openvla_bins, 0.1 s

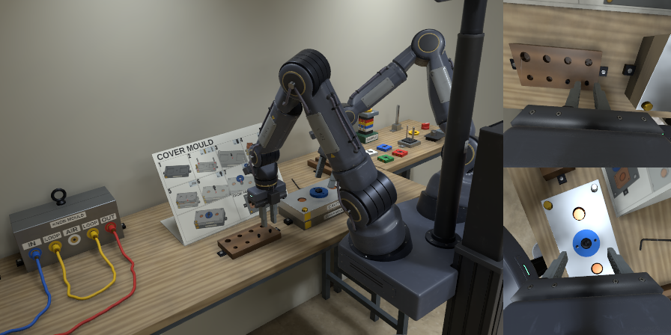R 244 39 1384, -23 92 30, -33 -37 87, 77. L 53 163 1268, 8 91 41, 84 -28 47, 24. Base. Camera 732, -7 -91 -41

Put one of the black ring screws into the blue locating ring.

144 123 132 130 156 133 178 128 132 130 128 128 128 56 128 128 128
